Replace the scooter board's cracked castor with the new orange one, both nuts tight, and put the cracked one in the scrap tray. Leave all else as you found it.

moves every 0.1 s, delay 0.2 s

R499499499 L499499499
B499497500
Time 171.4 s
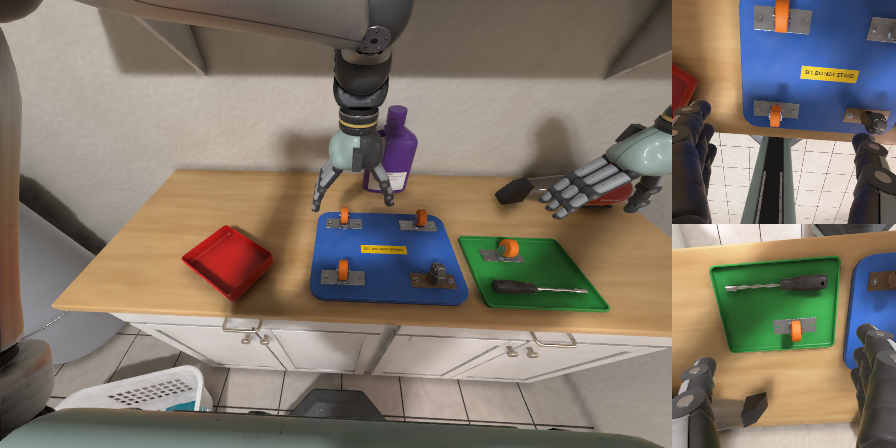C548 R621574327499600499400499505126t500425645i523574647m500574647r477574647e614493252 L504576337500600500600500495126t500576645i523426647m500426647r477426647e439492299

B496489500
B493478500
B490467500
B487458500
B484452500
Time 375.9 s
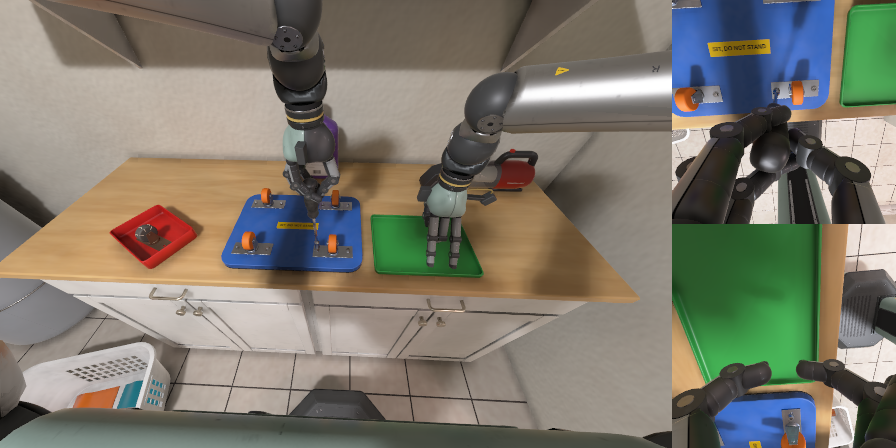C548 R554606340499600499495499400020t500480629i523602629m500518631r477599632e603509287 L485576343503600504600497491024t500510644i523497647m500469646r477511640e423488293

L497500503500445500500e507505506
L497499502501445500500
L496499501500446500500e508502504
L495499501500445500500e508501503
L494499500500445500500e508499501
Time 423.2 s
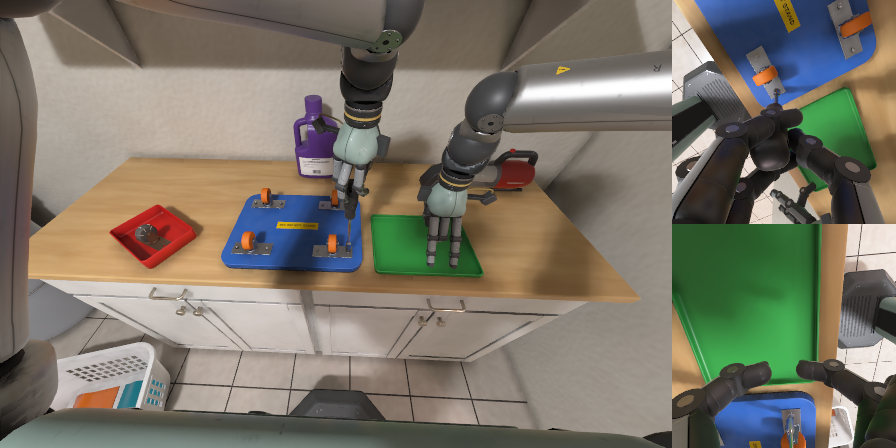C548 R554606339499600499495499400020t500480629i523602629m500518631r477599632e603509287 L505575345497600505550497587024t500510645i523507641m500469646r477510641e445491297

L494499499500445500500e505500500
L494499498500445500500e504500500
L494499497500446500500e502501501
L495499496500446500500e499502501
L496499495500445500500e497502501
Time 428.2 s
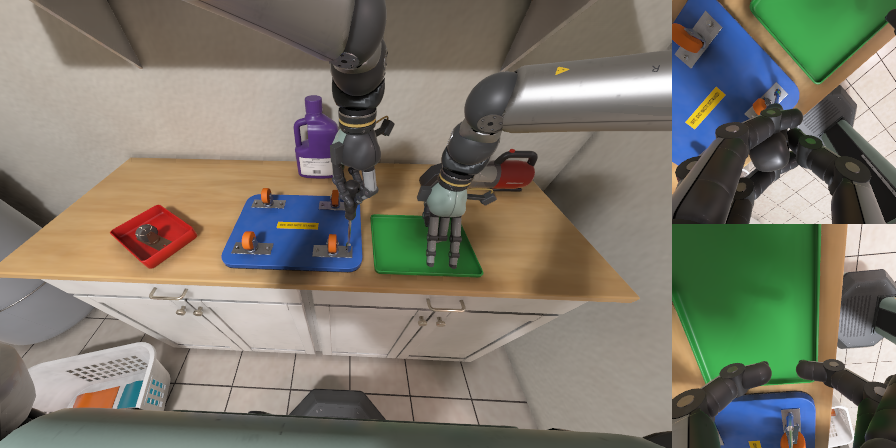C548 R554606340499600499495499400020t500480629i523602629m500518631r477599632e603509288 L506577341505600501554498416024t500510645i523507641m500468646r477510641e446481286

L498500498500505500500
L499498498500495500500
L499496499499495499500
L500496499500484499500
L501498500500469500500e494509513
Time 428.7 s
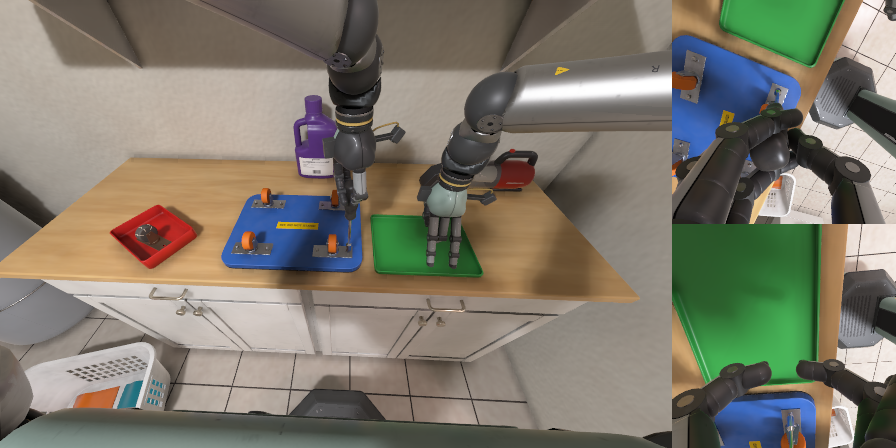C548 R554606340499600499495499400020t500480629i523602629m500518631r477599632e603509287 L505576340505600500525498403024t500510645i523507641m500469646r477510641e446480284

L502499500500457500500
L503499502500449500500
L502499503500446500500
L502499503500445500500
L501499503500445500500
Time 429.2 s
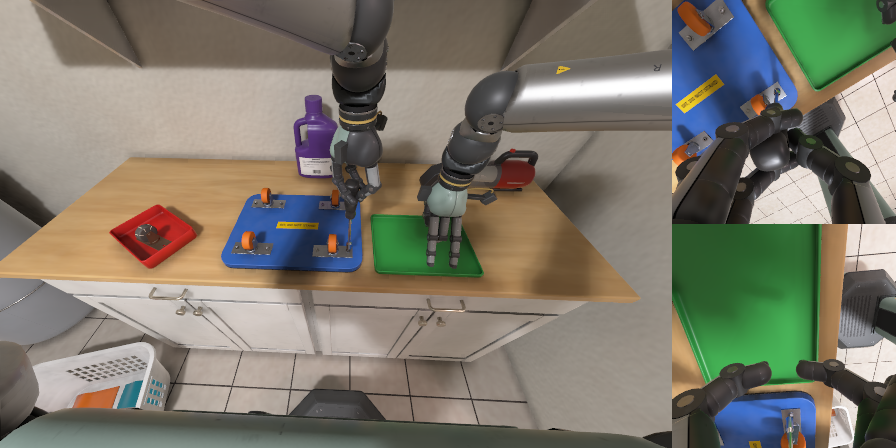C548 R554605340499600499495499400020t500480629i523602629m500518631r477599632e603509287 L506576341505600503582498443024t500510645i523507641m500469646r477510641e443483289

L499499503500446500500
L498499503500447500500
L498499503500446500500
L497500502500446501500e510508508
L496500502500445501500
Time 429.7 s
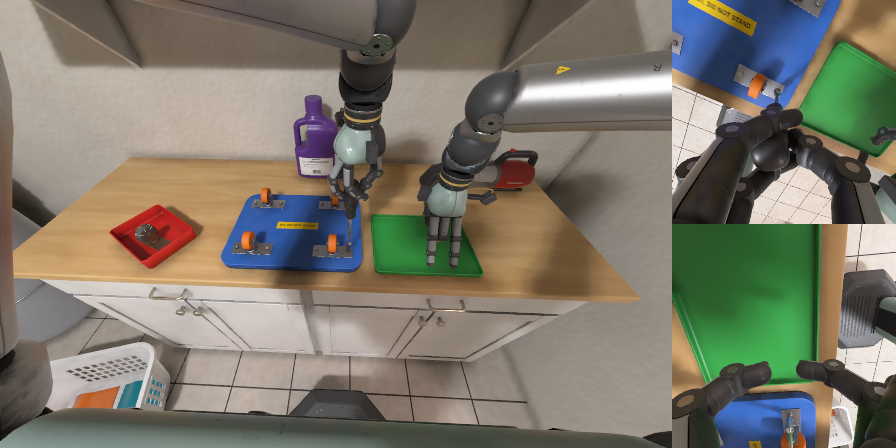C548 R554605339499600499495499400020t500480629i523602629m500518631r477599632e603509287 L507575344500600505591498541024t500510645i523507641m500469646r477510641e444489295

L495499502500445500500e508505504
L494499501500446500500e507502500
L494498500500446500500e506501499
L494499498500445500500e505501500
L494499498500445500500e503501500
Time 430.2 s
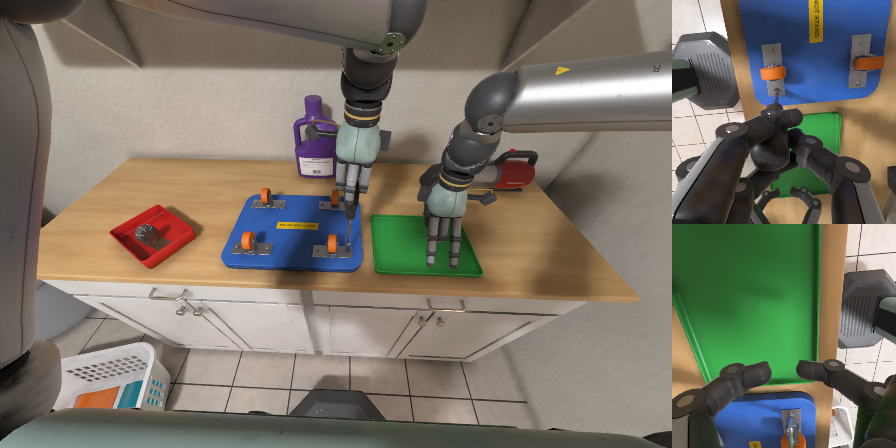C548 R554606339499600499495499400020t500480629i523602629m500518631r477599632e603509287 L505576345495600502512498599024t500510645i523507641m500469646r477510641e447492298

L494499497500445500500e500503503
L494499497500446500500e497503504
L495499496500445500500e496501502
L496499494500446500500e495501502
L497499493500446500500e493502503
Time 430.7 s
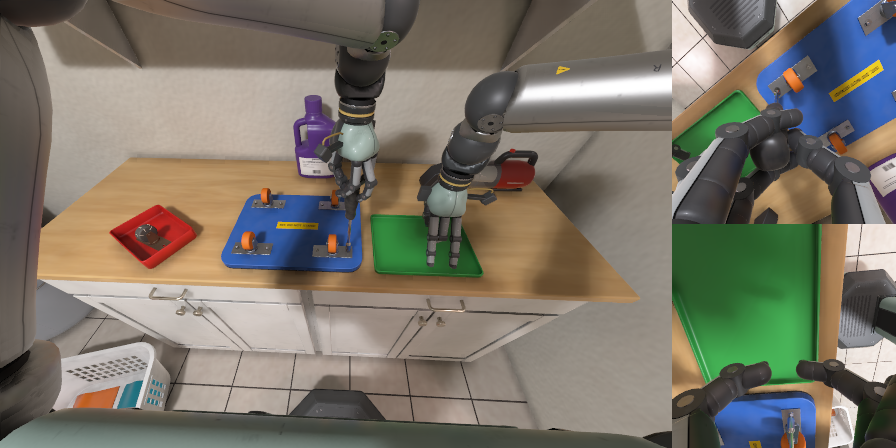C548 R554606339499600499495499400020t500480629i523602629m500518631r477599632e603509287 L502576345496600497421498561024t500510645i523507641m500469646r477510641e446492298

L498499494500444500500e492502503
L499499494500445500500e491503503
L500499494500446500500e491504504
L500499495500449499500e491502502
L500499496500467499500e495500500
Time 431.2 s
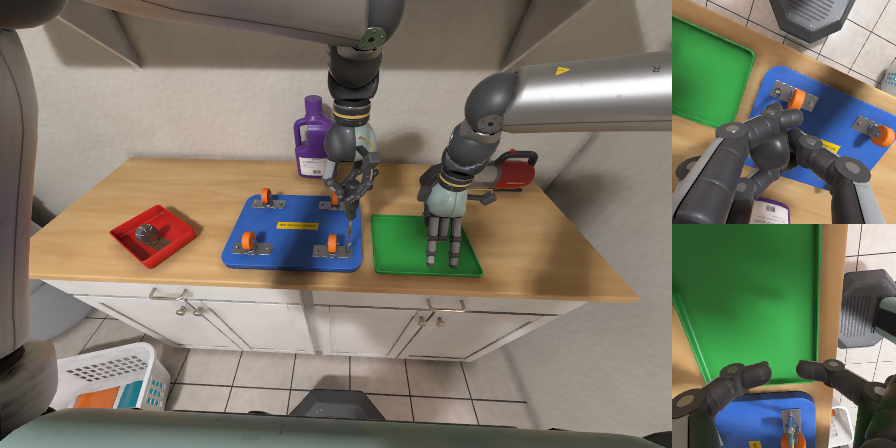C548 R554606339499600499495499400020t500480629i523602629m500518631r477599632e603509287 L502576342500600495407498464024t500510645i523507641m500469646r477510641e442493299

L499499497500487500500
L499499498500497500500
hold
hold
L498500499
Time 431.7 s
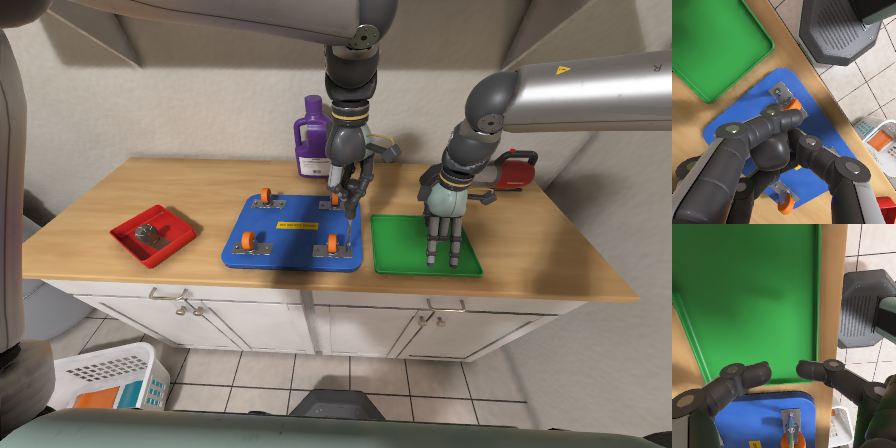C548 R554606339499600499495499400020t500480629i523602629m500518631r477599632e603509287 L502576341502600495429498430024t500510645i523507641m500469646r477510641e439493299

hold
L499501498
L499501498
L499503499
L499504499500502500500
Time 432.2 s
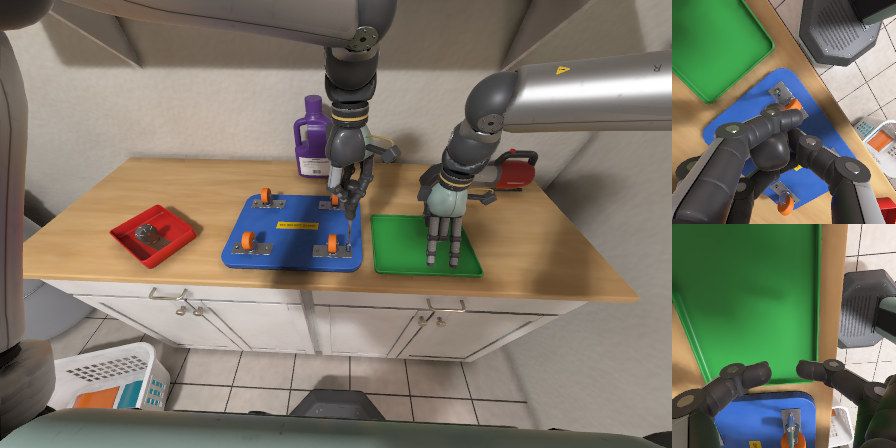C548 R554606339499600499495499400020t500480629i523602629m500518631r477599632e603509287 L502576341502600495429498430024t500510645i523507641m500469646r477510641e439493300

L498504500500511500500
L497504501500523500500
L497504502500539500500
L497504503500551501500e517490489
L498504504500556501500e520488486
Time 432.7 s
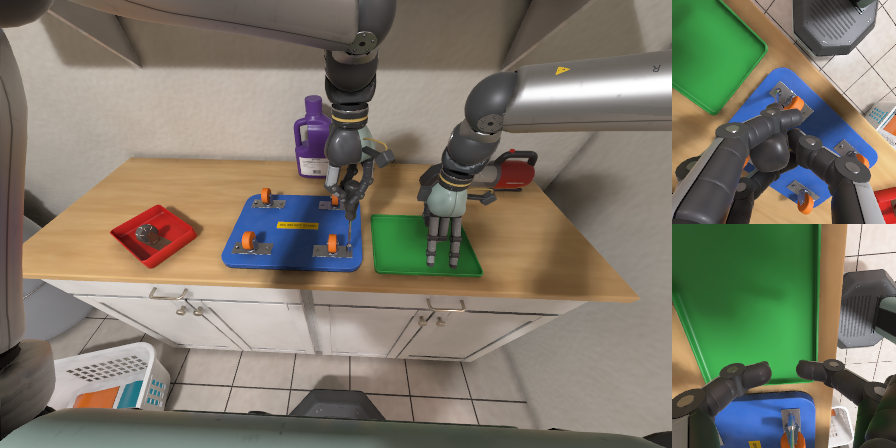C548 R554606340499600499495499400020t500480629i523602629m500518631r477599632e603509288 L502577342501600495414499450024t500510645i523507641m500468646r477510641e440493300

L499503504500557501500e519491487
L500504504500557500500e518492488
L501504504500558500500
L501504503500559500500e514497493
L502504502501558500500e508501498
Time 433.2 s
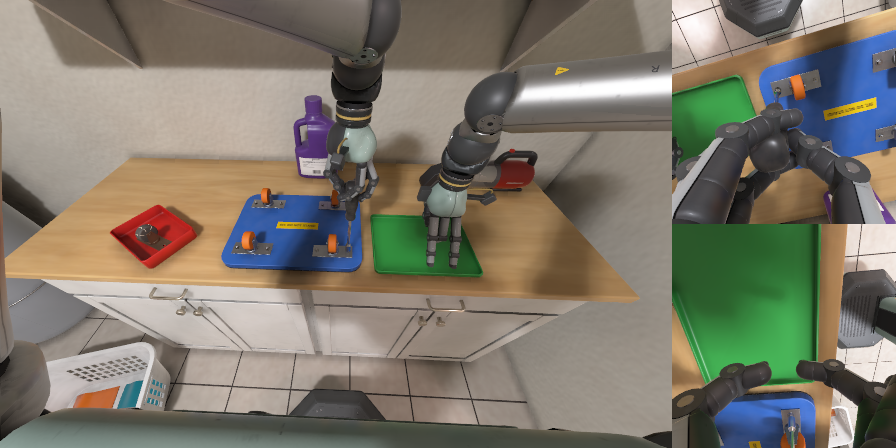C548 R554606340499600499495499400020t500480629i523602629m500518631r477599632e603509288 L502577345497600497413499549024t500510644i523507641m500468646r477510641e448486292

L503504501501558500500e506502501
L504504500501558501500e504502502
L504504498500558501500e502502502
L504504497500558500500e501500500
L503504497501558500500e498499500
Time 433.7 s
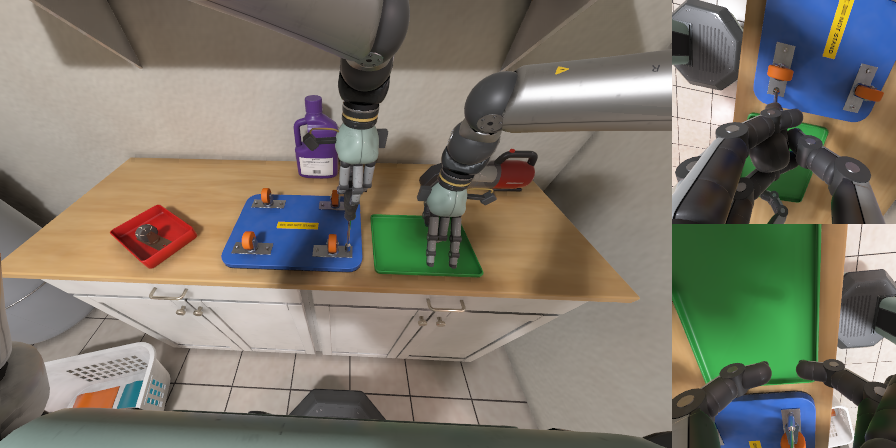C548 R554606340499600499495499400020t500480629i523602629m500518631r477599632e603509288 L504577346496600502501498600024t500510644i523507641m500468646r477510641e451485289

L502504496501558500500e496500501
L502504495500558500500e495500501
L502503494500558500500e494500501
L500504494500558500500e492500502
L499504493500558500500e492500502
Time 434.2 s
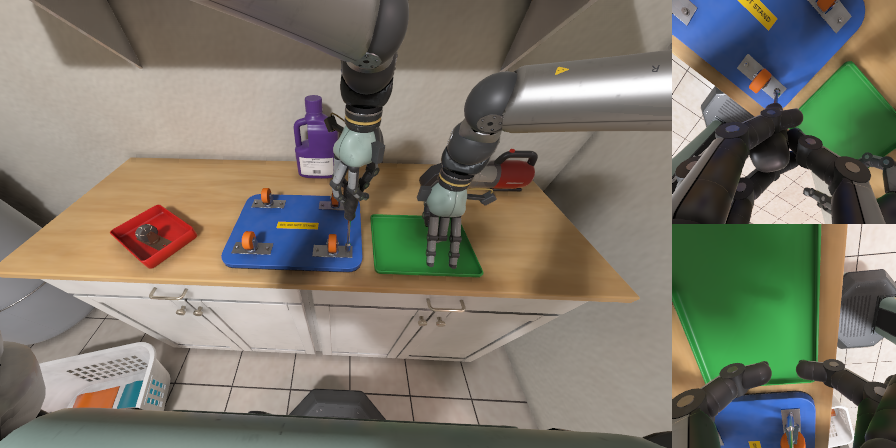C548 R554606340499600499495499400020t500480629i523602629m500518631r477599632e603509288 L507577344499600505588498547024t500510644i523507641m500468646r477510641e450484288

L498503493500558499500e492500502
L497504494500558499500e493500502
L496504495500558500500e496500500
L495503495500558500500
L494504496500558500500
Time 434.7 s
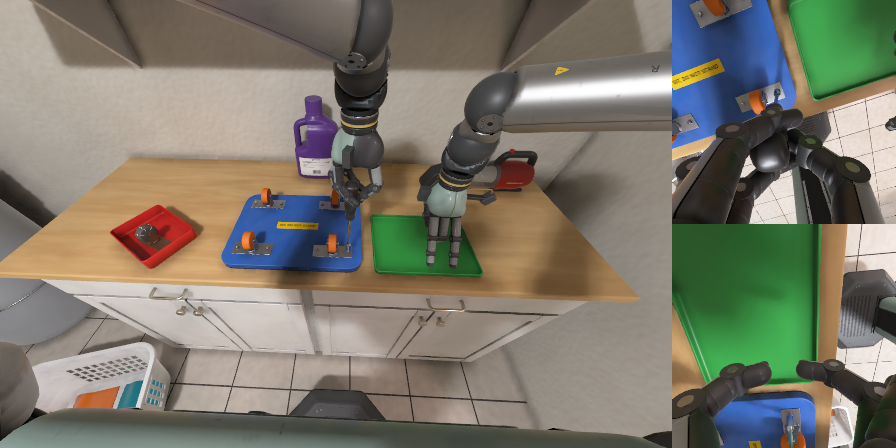C548 R554606340499600499495499400020t500480629i523602629m500518631r477599632e603509288 L506577342504600503584498446024t500510644i523507641m500468646r477510641e446482287

L494503496500553500500
L495502497
L498500499499504500500
L499498500499495500500
L499497499500494500500
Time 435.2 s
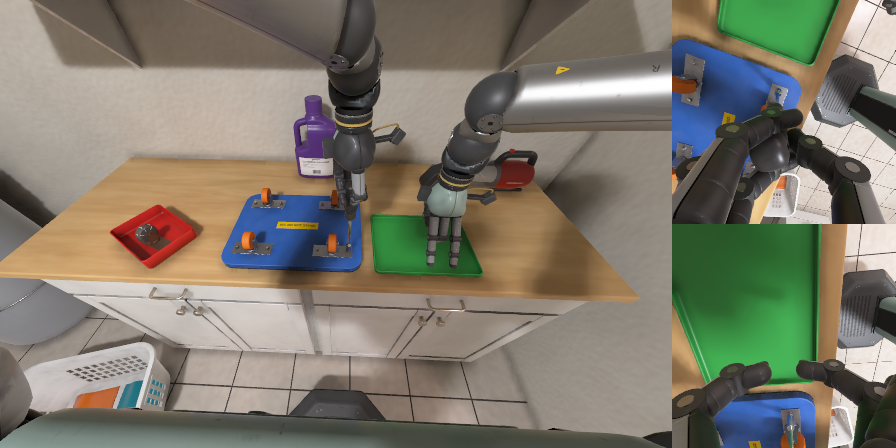C548 R554606340499600499495499400020t500480629i523602629m500518631r477599632e603509288 L505577340505600500521499402024t500510645i523507641m500468646r477510641e446480283

L500497499500483500500e495505509
L502497499500468500500
L503498501500455499500
L503499502501449500500
L502499502500446500500
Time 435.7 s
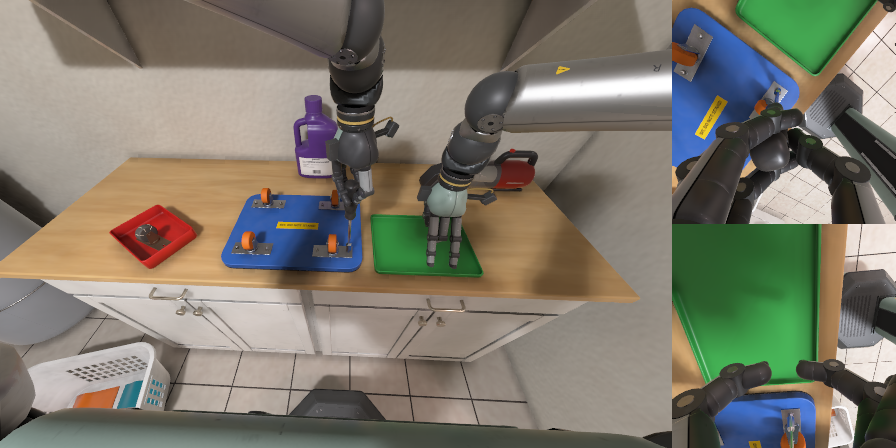C548 R554606340499600499495499400020t500480629i523602629m500518631r477599632e603509287 L506576341505600501555498417024t500510645i523507641m500469646r477510641e445481286

L501499503500445500500
L500499503500444500500
L499499503500446500500
L498499504500445500500
L498499504500445500500
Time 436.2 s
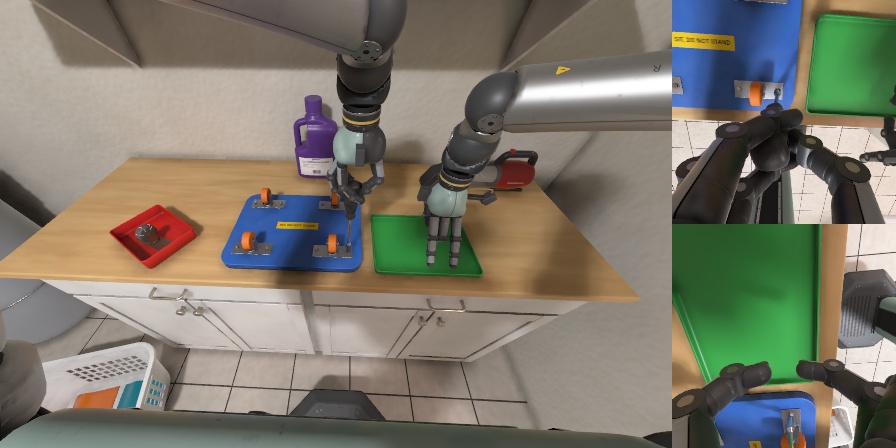C548 R554606340499600499495499400020t500480629i523602629m500518631r477599632e603509287 L507576343502600504600498503024t500510645i523507641m500469646r477510641e444486292

L497500502500446500500
L496500502500446501500e507508507
L495499502500447501500e508506505
L494499500500446500500e506504503
L494499499500445500500e505501500
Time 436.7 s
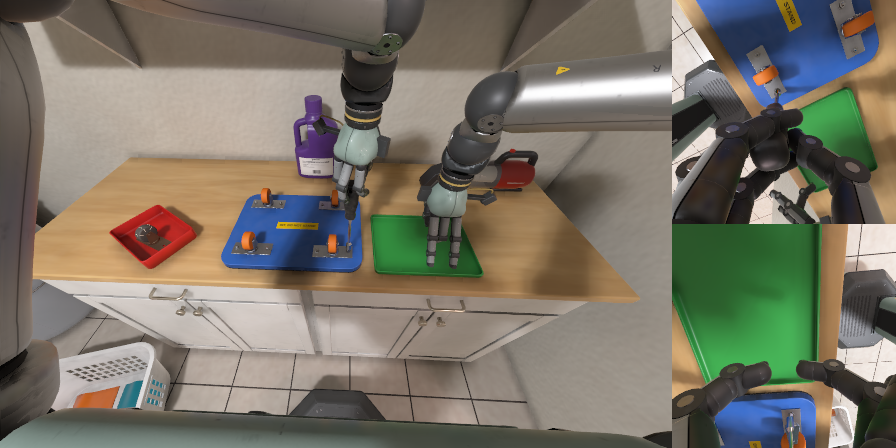C548 R554606339499600499495499400020t500480629i523602629m500518631r477599632e603509287 L505576345497600504549498587024t500510645i523507641m500469646r477510641e446492298

L493499499500445500500e505500499
L494499498500446500500e503501500
L494499497500446500500e500502501
L495499496500444500500e498501501
L495499495500445500500e497500501
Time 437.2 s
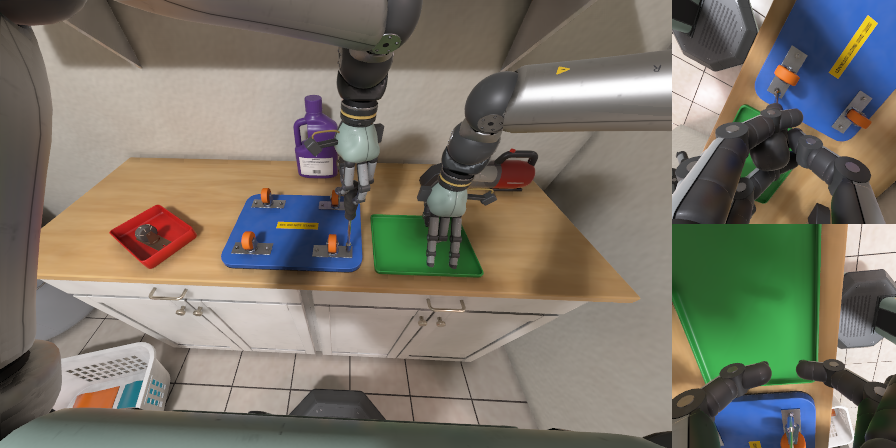C548 R554606339499600499495499400020t500480629i523602629m500518631r477599632e603509287 L503576345495600499451498587024t500510645i523507641m500469646r477510641e447492298

L496499495500445500500e494503504
L497499494500445500500e493503504
L498499494500445500500e493502502
L499499493500446500500e492503503
L501499494500446500500e491503503
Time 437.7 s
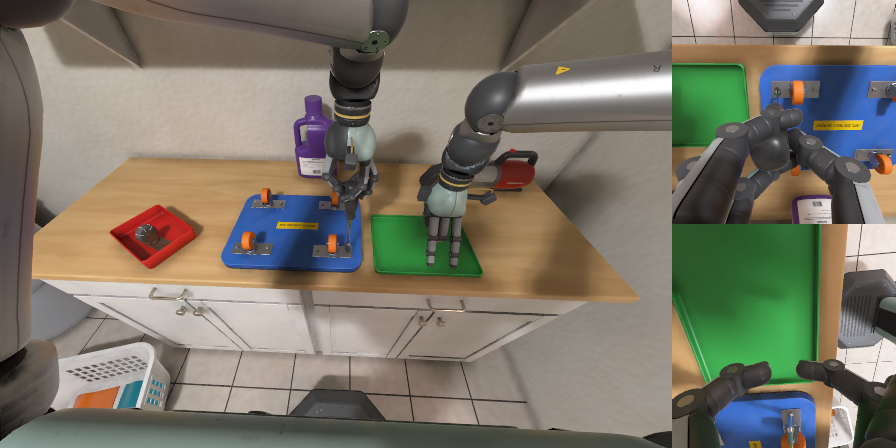C548 R554606339499600499495499400020t500480629i523602629m500518631r477599632e603509287 L501576343498600495400498503024t500510645i523507641m500469646r477510641e444492299

L501499495500448500500e491504505
L500499496500468499500e495504504
Le498503502
hold
L499498498500500500500
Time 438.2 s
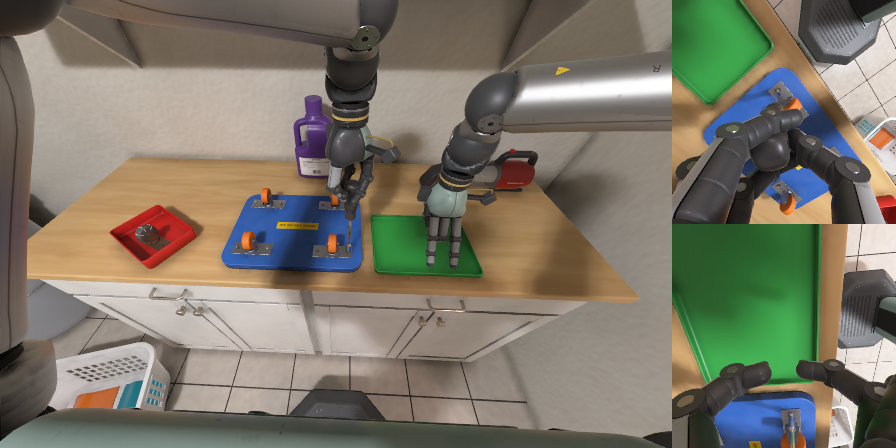C548 R554606339499600499495499400020t500480629i523602629m500518631r477599632e603509287 L502576341502600495428498430024t500510645i523507641m500469646r477510641e439493300

hold
L499499499
hold
L499500499500500499500
L499501499
L498503498
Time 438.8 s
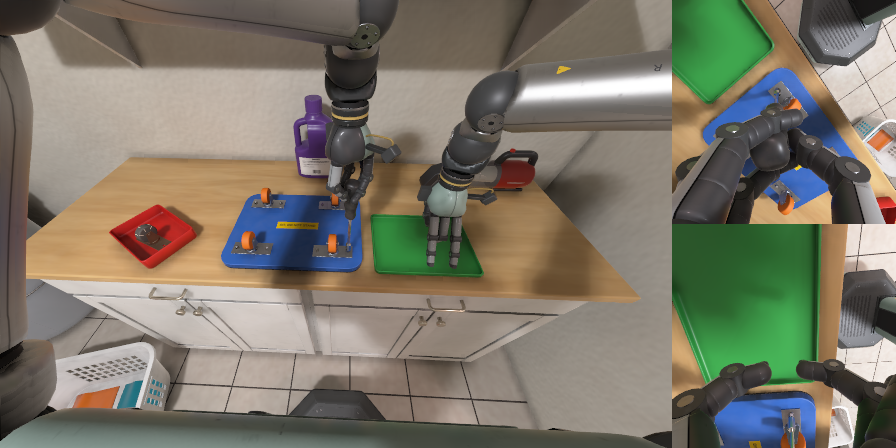C548 R554605339499600499495499400020t500480629i523602629m500518631r477599632e603509287 L502576341502600495428498430024t500510645i523507641m500469646r477510641e439494300

L498504498500502500500
L498503499500511500500
L498503501500523500500
L498503502500539500500
L497503504500551501500e517490490
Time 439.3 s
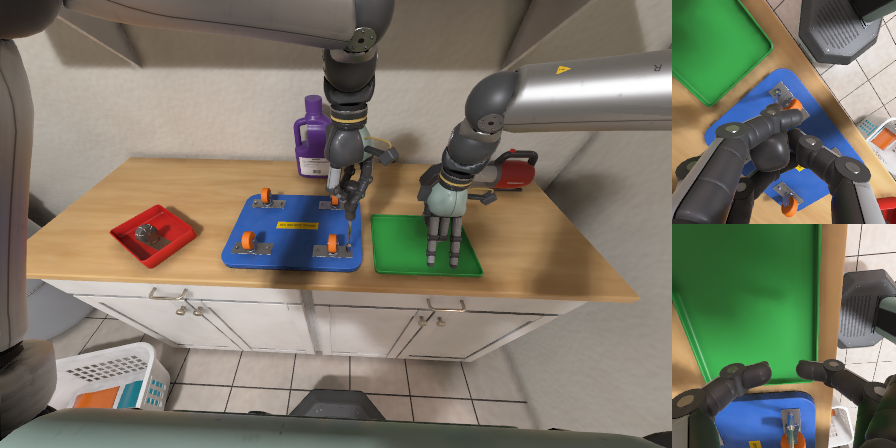C548 R554605340499600499495499400020t500480629i523602629m500518631r477599632e603509287 L502577341502600495424499435024t500510645i523507641m500469646r477510641e438494301

L498503504500556501500e520489487
L499503504500558500500e520490487
L500503503500558500500
L500503503500558501500
L501503503500558501500
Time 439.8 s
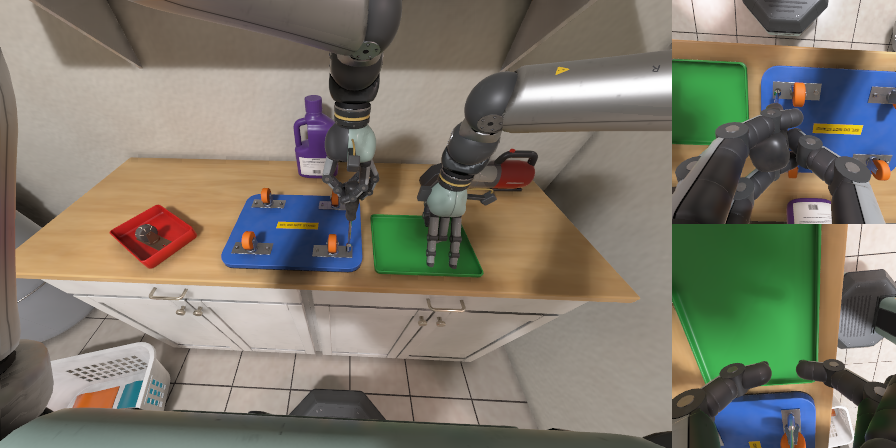C548 R554606340499600499495499400020t500480629i523602629m500518631r477599632e603509288 L502577344498600495402499519024t500510645i523507641m500468646r477510641e445488295

L503503502500558500500e512497494
L503503501500558500500e506500499
L503503500500557500500e503501501
L503503499501557500500e501501501
L503503498501558500500e500500500
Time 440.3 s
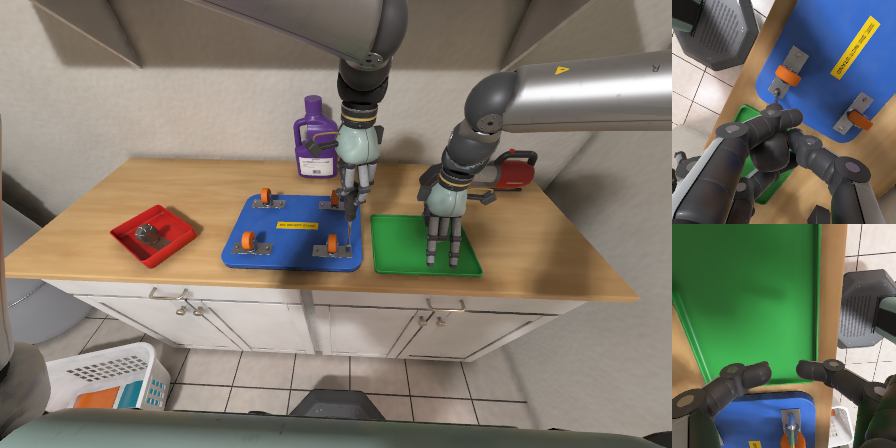C548 R554606340499600499495499400020t500480629i523602629m500518631r477599632e603509288 L503577346495600500470499595024t500510645i523507641m500468646r477510641e451485290

L503503497500558500500e499499499
L503503496500558500500e497499500
L502503495501558500500e494500501
L501503494501557500500e493500501
L500503494500559500500e493499501
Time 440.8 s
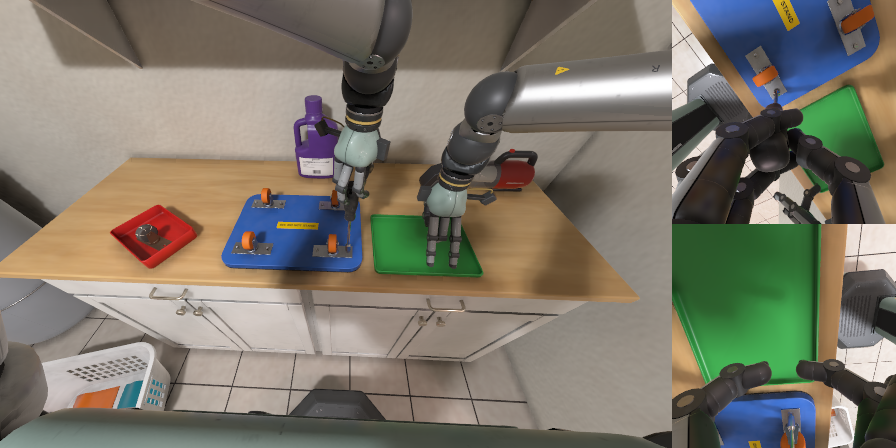C548 R554606340499600499495499400020t500480629i523602629m500518631r477599632e603509288 L506577345498600504569499572024t500510645i523507641m500468646r477510641e451484288

L499503494500558500500e491500503
L498503494500557500500e490501503
L496503493500558500500e492500501
L495503494500558500500
L495503495499558500500
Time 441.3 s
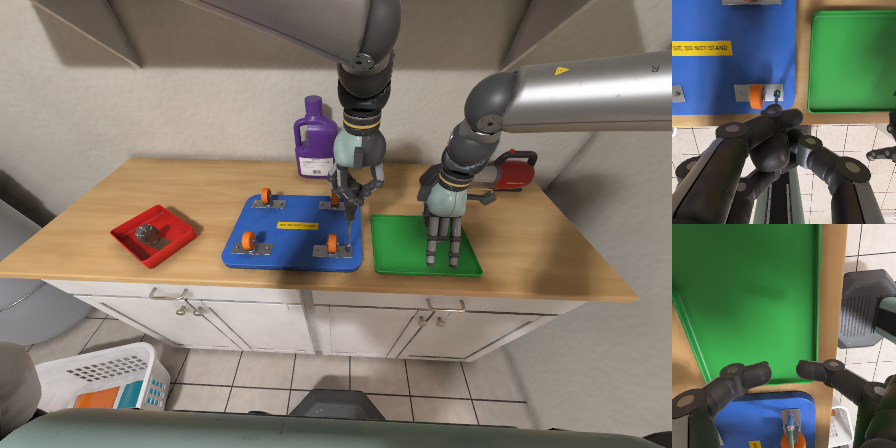C548 R554606340499600499495499400020t500480629i523602629m500518631r477599632e603509288 L507577342502600505597499475024t500510645i523507641m500468646r477510641e446483288

L494503496499559500500
L494503497500552500500
L496501498
L498499498499504500500
L499497498499496499500
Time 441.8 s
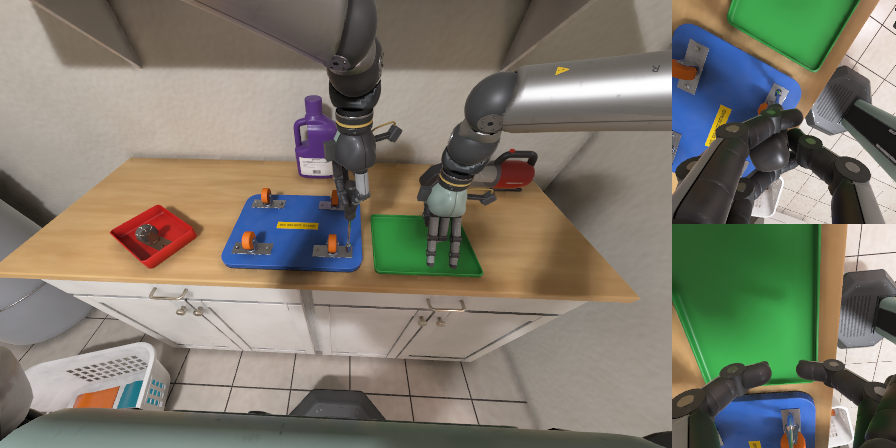C548 R554606340499600499495499400020t500480629i523602629m500518631r477599632e603509288 L505577341505600500527499404024t500510645i523507641m500468646r477510641e447480283

L499496499500495499500
L500496499500483500500e494506510
L502497499500467500500e490512519
L502499501500455500500
L502499503500448500500
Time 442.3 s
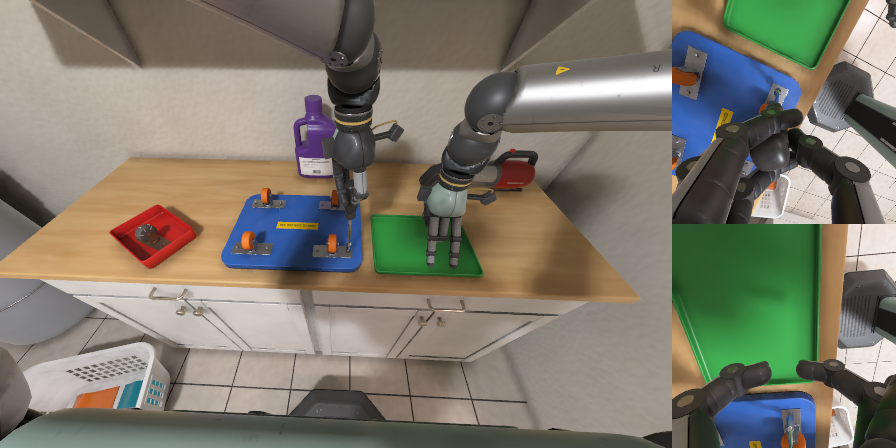C548 R554606340499600499495499400020t500480629i523602629m500518631r477599632e603509287 L505576340505600500534498406024t500510645i523507641m500469646r477510641e445480284

L502499503500446500500
L502499502500446500500
L501499503500446500500
L500499503500446500500
L498500503500446501500
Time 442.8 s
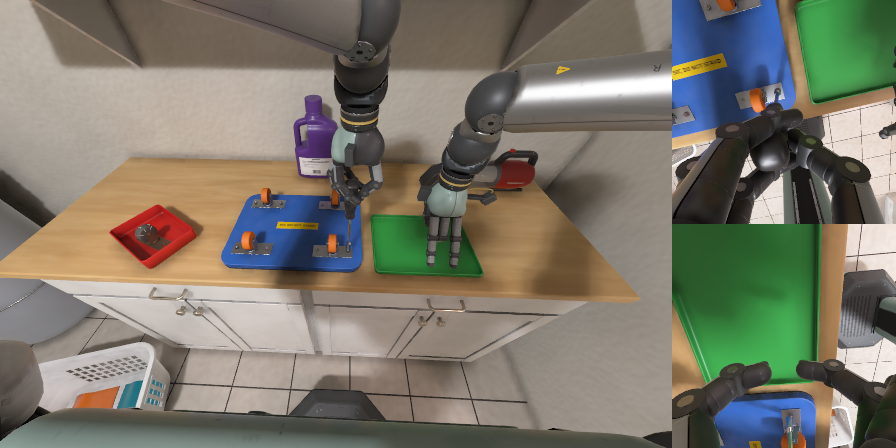C548 R554606339499600499495499400020t500480629i523602629m500518631r477599632e603509287 L507576342503600504596498473024t500510645i523507641m500469646r477510641e443486292

L497500503500445501500
L497499503500445500500e508509508
L496499503500446500500
L494499501500446500500e508505504
L494499500500445500500e507501500
